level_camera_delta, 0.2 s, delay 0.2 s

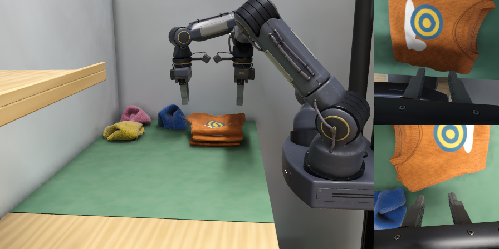R -11 268 1400, 6 100 4, -11 5 -99, 39. L 180 268 1369, -4 100 5, 12 -5 99, 38. Base. Camera 1192, 0 25 97, 100 2 0

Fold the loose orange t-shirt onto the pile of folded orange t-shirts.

R512533548496500501500 L510533560496500501500
